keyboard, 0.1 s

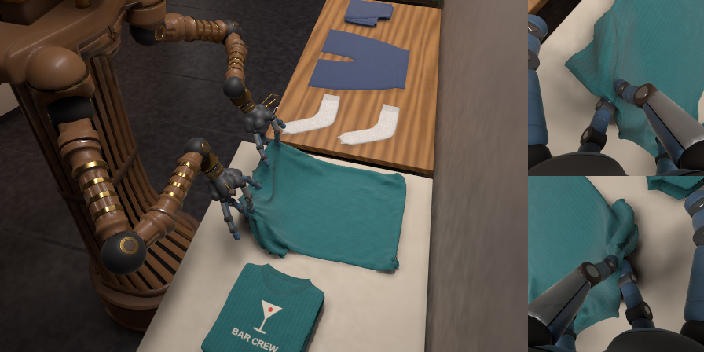R -53 1186 991, 55 82 -17, -78 58 24, 0, tips 0 -8 182, 116 0 177, 7 6 182, -116 0 177. L 46 1184 1332, 55 82 -17, 78 -57 -24, 0, tips 0 8 181, 116 0 177, 1 -9 183, -116 0 177. Base. Camera 2131, 0 72 70, 100 0 0

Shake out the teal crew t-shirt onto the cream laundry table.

R> a8 f7 w3 L> a7 f7 w3 j1
